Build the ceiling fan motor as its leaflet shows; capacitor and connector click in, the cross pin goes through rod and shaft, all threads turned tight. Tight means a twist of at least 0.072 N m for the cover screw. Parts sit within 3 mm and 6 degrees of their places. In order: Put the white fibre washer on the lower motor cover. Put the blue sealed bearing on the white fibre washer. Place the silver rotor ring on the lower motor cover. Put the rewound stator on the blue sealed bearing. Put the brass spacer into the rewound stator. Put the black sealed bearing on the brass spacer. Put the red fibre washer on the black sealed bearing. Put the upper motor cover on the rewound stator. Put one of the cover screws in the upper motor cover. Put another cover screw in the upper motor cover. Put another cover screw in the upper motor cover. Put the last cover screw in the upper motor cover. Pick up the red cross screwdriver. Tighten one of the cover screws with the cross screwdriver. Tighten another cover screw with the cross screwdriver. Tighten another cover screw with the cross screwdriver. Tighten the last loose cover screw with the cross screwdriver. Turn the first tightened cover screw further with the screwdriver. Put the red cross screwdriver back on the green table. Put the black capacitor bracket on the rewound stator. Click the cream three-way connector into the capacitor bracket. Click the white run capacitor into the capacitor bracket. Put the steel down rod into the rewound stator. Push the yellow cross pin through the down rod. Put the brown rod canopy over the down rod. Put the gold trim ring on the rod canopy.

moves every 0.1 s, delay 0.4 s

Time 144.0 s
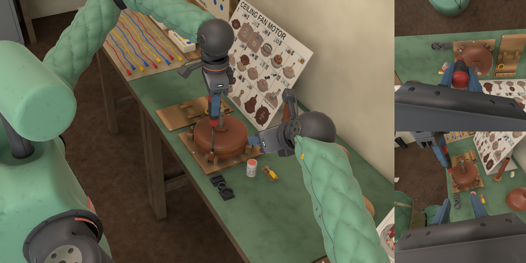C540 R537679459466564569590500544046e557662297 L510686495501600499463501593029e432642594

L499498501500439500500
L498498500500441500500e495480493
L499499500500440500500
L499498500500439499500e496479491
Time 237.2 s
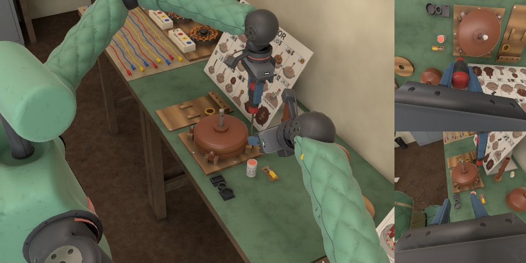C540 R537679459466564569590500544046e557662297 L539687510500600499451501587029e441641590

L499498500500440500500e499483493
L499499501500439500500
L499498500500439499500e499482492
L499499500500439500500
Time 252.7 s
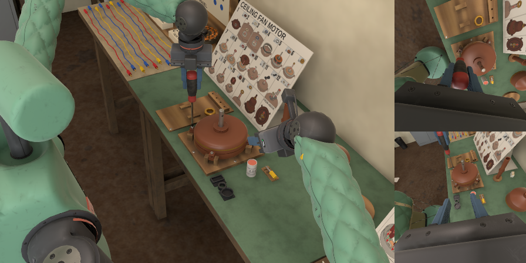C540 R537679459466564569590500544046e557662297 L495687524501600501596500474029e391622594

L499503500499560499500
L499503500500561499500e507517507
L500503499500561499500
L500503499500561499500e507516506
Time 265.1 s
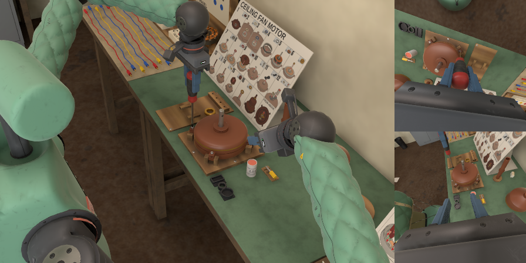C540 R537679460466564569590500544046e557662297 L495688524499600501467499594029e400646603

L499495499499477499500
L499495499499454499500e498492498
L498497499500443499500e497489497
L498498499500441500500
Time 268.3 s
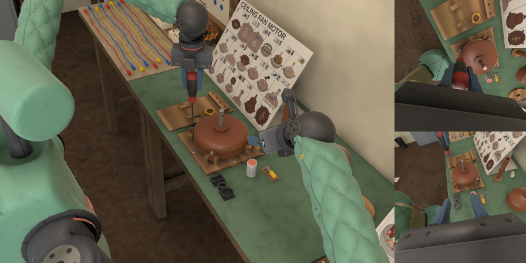C540 R537679459466564569590500544046e557662297 L496688524500600501599500483029e391618592

L500505500499561499500e507523511
L499505499499561499500e506522511
L500505499499561499500e506521510
L500505499499561499500e506520509
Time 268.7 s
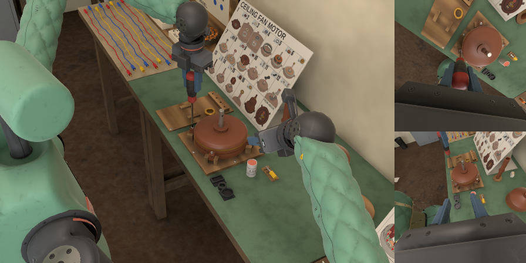C540 R537679459466564569590500544046e557662297 L496688524500600501561501421029e392623595

L500505499499562499500e506521509
L499505499498561499500e505521508
L499505499498561499500e504520508
L499505499498562499500e505519507
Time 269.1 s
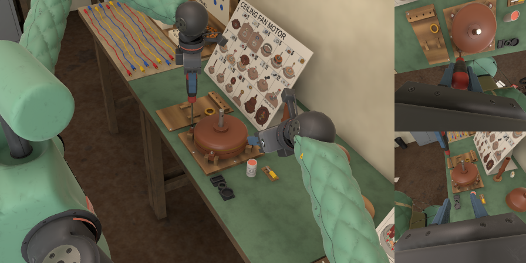C540 R537679460466564569590500544046e557662297 L496688524500600501482501402029e394629598

L499505499498561499500e505519507
L499505499498562499500e505519507
L499505499498561499500e506519506
L499505499498561499500e505518506
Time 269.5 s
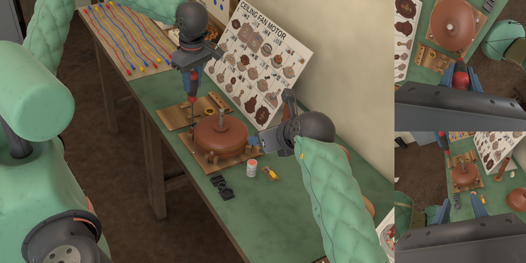C540 R537679460466564569590500544046e557662297 L496688524500600500414500449029e396635600

L500505499498562499500e505518506
L500505499498561500500e506518506
L499505499498562500500e506518505
L499505499498562500500e506518505
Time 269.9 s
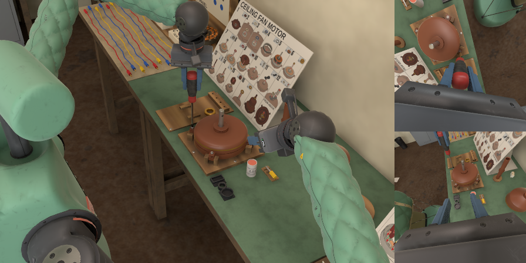C540 R537679460466564569590500544046e557662297 L495688524499600501405499531029e397640602

L499505499498562500500e505518506
L499505500498562500500e505517505
L499505500498558500500e504515504
L499501500498537500500
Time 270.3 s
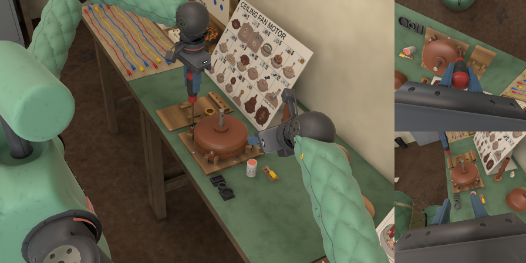C540 R537679460466564569590500544046e557662297 L495688524499600501461498592029e400645603

L499497499498509499500
L499496499499477499500
L499495498499455499500e499493498
L499496498499443499500e497491498
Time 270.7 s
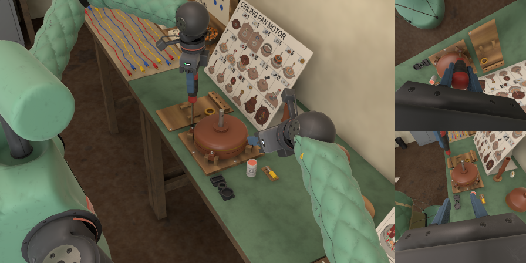C540 R537679460466564569590500544046e557662297 L496688524499600501532499595029e401649604

L498498499500441499500e497490497
L499499500500440500500
L499499500500439500500e498489497
L500499499500439500500
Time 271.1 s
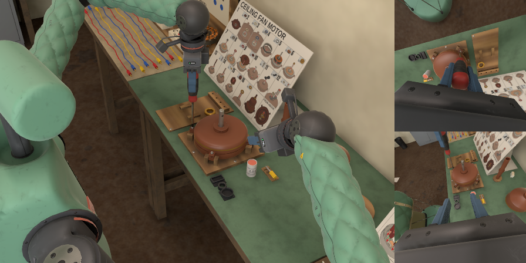C540 R537679460466564569590500544046e557662297 L496687524499600499481500598029e399646603

L499498499500441500500e499488496
L499499499500441500500
L499498500500439500500e499487495
L499499499500438500500
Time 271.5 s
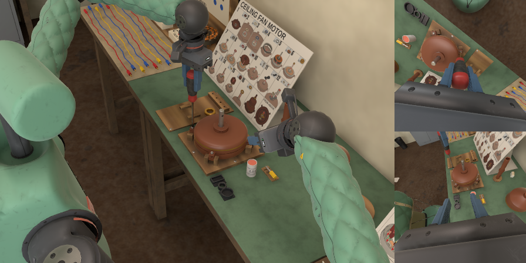C540 R537679460466564569590500544046e557662297 L496687524500600499413501549029e397642602

L499498500500440500500e499487495
L500499500500441500500
L500498500500439500500e500485494
L500499500500439500500
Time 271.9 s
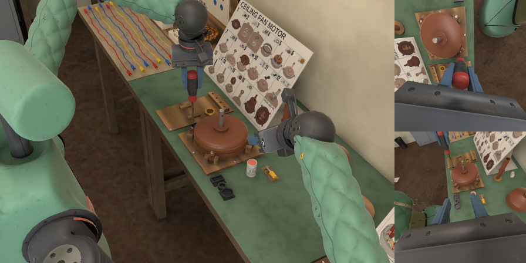C540 R537679460466564569590500544046e557662297 L496687523501600499406500466029e395637600

L499498500500439500500e500484493
L499499500500439500500
L499498500501440500500e500483492
L499499500500440500500
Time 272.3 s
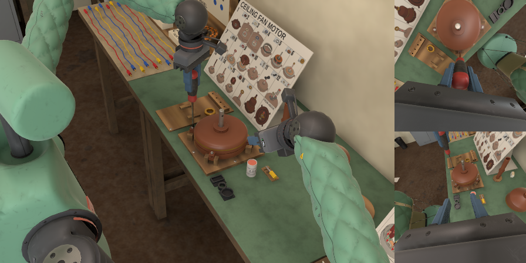C540 R537679460466564569590500544046e557662297 L496687524501600499463500407029e393631598

L499498500500440500500e500482491
L499498500500440499500
L499499500501442499500e501481490
L498503500500460500500
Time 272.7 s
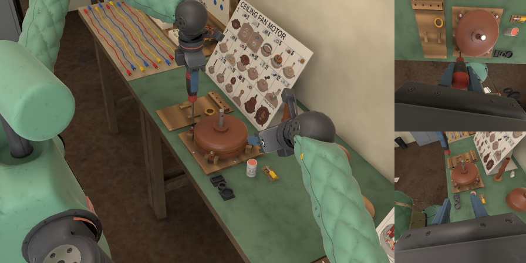C540 R537679460466564569590500544046e557662297 L496687524501600500546500411029e392624595

L499507499500483500500
L499508500
L499508500
hold
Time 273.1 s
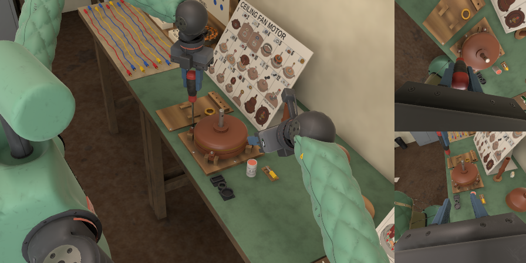C540 R537679459466564569590500544046e557662297 L496687524501600501594499467029e390618592

hold
L498504500
L498499500
L498494500499500500500
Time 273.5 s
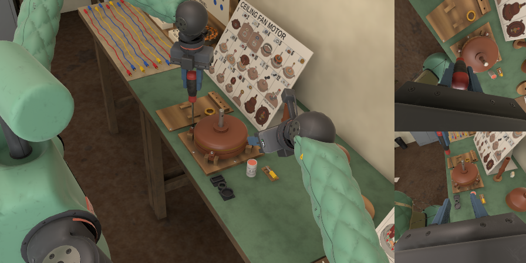C540 R537679459466564569590500544046e557662297 L496687524501600502595500470029e391617592

L498489500500498500500
L498484500500495500500e501491495
L498484500500490500500
L498489500500477500500e503495497
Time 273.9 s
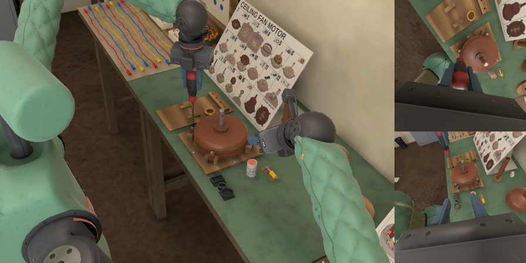C540 R537679460466564569590500544046e557662297 L496687524501600501595500470029e390618592

L498496501500465500500e505504503
L499500502500459500500
L498501503500460500500
L498502501500470500500
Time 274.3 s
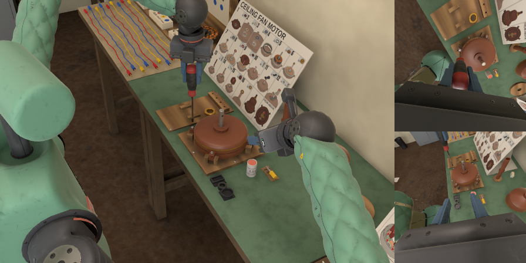C540 R537678459466564569590500544046e557662297 L495681524500600501599500487029e388615590

L498503500500480499500
L498504500500490499500
L498504500500496500500
L499502500
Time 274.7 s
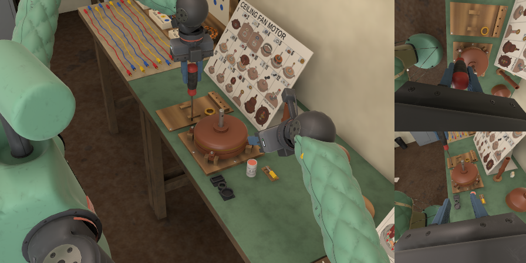C540 R537679460466564569590500544046e557662297 L495682525500600501592500538029e388614590

hold
hold
hold
hold
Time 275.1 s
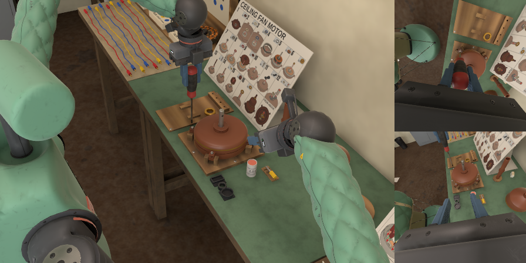C540 R537679460466564569590500544046e557662297 L495684525500600500588500547029e388614590

hold
L500502499
L500506498501500500500
L500508498e509498498
L500508498
L499505499
L499504500
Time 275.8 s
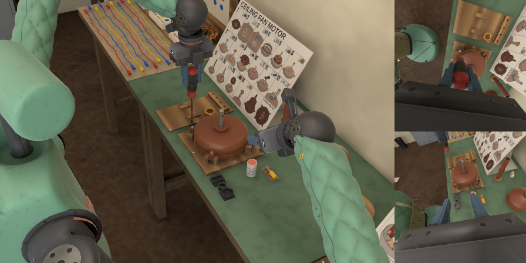C540 R537679460466564569590500544046e557662297 L495685525500600501589500547029e389614590

hold
hold
hold
L499503501500523500500
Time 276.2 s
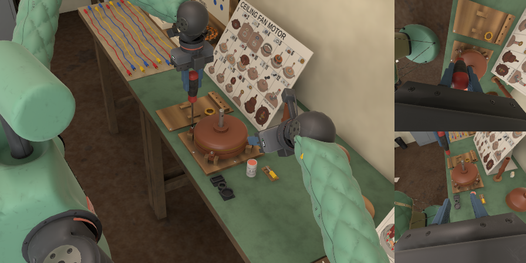C540 R537679459466564569590500544046e557662297 L495688524500600501589500546029e389614590

L499503501500547500500e507518510
L499503501500560500500
L499503501500560500500e508520511
L499503500500560500500
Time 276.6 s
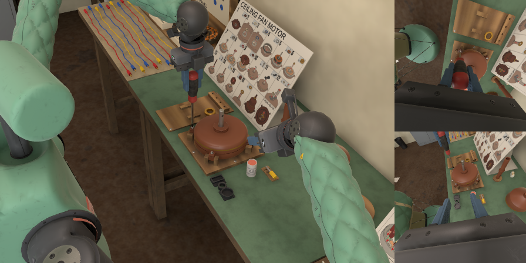C540 R537679459466564569590500544046e557662297 L496688524499600501589500545029e390615590

L499503500500560500500e507518509
L499503500500562500500
L499503500500562500500e507518508
L499503501500561500500
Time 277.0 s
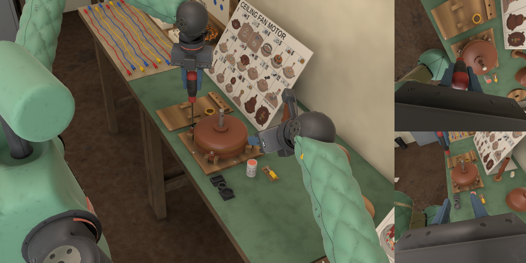C540 R537679460466564569590500544046e557662297 L496688524500600501594500466029e392623595

L499502500500561500500e507516507
L499502500500560500500
L499502500500561500500e508515506
L499502500500560500500
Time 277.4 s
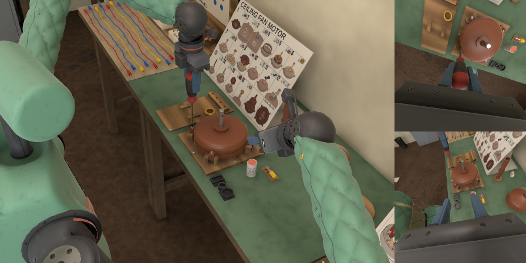C540 R537679460466564569590500544046e557662297 L496688524501600501535500406029e393630598

L499502500500560500500e508515505
L499502500500560500500
L499502500499561500500e507514504
L499502501499560500500
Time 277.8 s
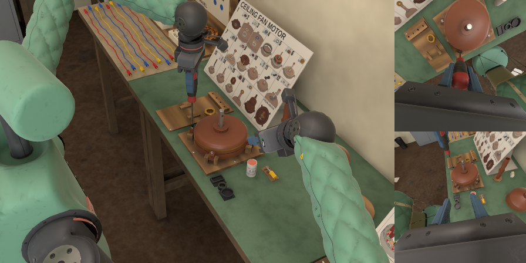C540 R537679460466564569590500544046e557662297 L496688524500600500453500412029e395635600

L499502500499561500500e507514504
L499502500500561500500
L499502500500560500500e507513504
L499502500499561500500
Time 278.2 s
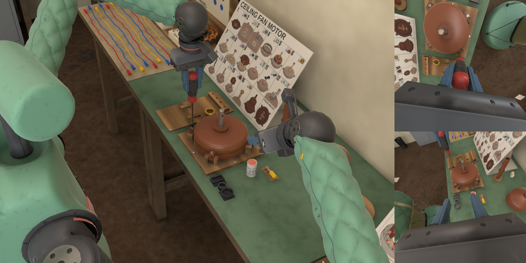C540 R537679460466564569590500544046e557662297 L496688524500600500403500477029e397640602

L499503500499560500500e506513504
L499502500500558500500
L499498500500537500500
L499494500500509500500
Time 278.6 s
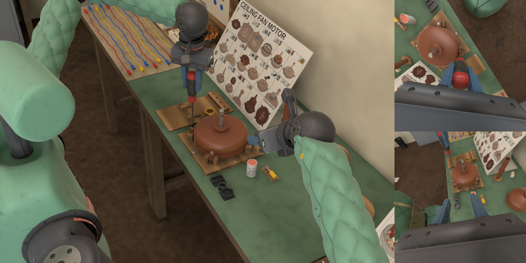C540 R537679460466564569590500544046e557662297 L495688524499600500419499558029e399645603

L499493500500476499500e500494498
L498495499500454499500e497489497
L498497499500442499500e497489497
L499498499500441500500
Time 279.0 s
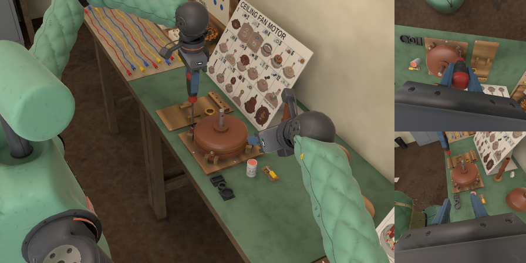C540 R537679460466564569590500544046e557662297 L496688524499600500469499595029e400648604

L500498500500440500500e499489497
L500499500500439500500
L499498499501440499500e498487496
L499499499501439500500
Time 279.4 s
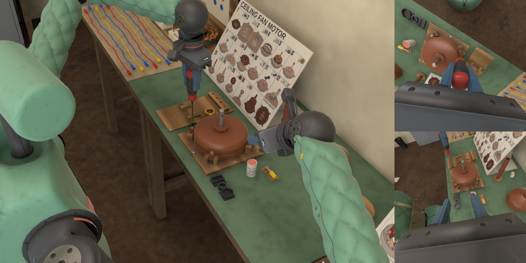C540 R537678460466564569590500544046e557662297 L495686524500600500418500558029e398643603

L499498499500440500500e499487495
L500499500500439499500
L499498500500440499500e499488495
L499498500500439499500e500486494
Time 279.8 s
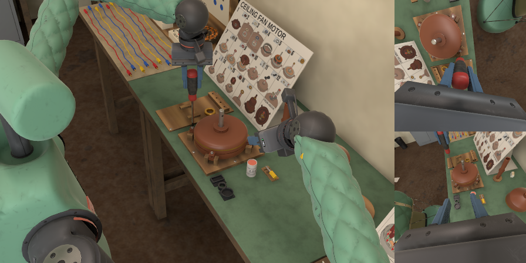C540 R537679460466564569590500544046e557662297 L495687524500600500403500477029e396638601

L499498500500440500500
L499499500500441500500e501486494
L500499500500439500500
L499498500501440499500e500483492
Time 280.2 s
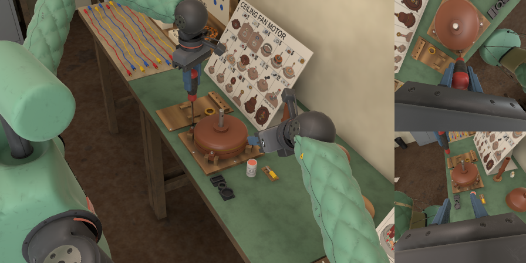C540 R537679460466564569590500544046e557662297 L496686524501600500455500411029e394633599

L499499500501439499500
L499498500500440499500e500483491
L499498500500440499500
L499498500500439499500e500481490
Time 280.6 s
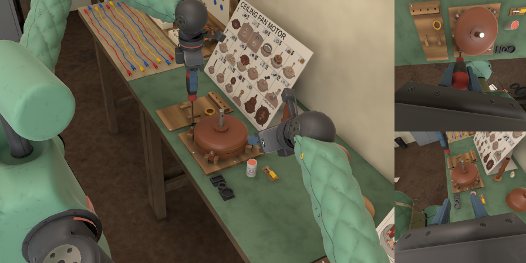C540 R537679460466564569590500544046e557662297 L496687524501600500537500407029e392626596

L498499500500440500500
L498499500500441500500e501480489
L499503500500460500500
L499506500
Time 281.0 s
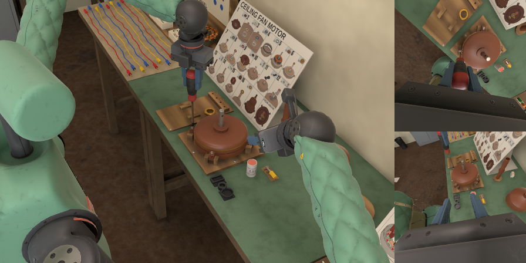C540 R537679460466564569590500544046e557662297 L496687524501600501594500467029e390619593

L499506500500497499500
hold
hold
hold
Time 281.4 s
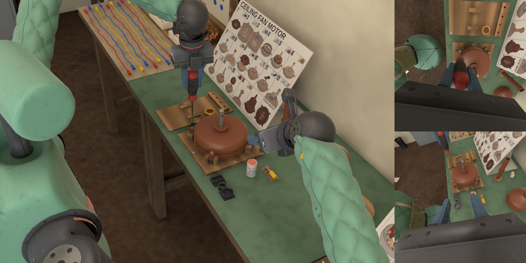C540 R537679459466564569590500544046e557662297 L496688524500600501594500533029e390614590

L499503500500524500500
L499503500500547500500e508517509
L499503501500559500500
L499503500500560500500e508520510
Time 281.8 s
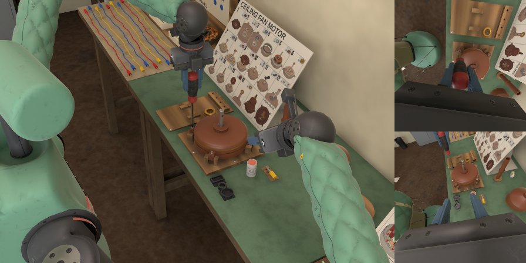C540 R537679460466564569590500544046e557662297 L496688524500600501594500534029e390614590

L499503500500561500500
L499503500500561500500e508519509
L499503501500560500500
L499503500500561500500e508517508
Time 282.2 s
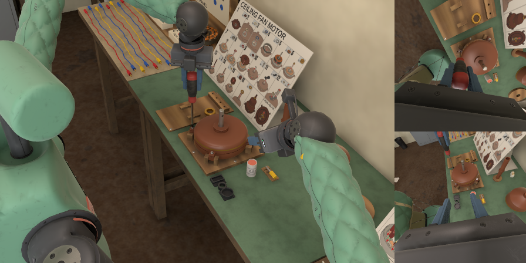C540 R537679459466564569590500544046e557662297 L496688524500600501593500463029e391621594

L499503500500561500500
L499503500500560500500e508516507
L499503500500560500500
L499503500500561500500e508516506
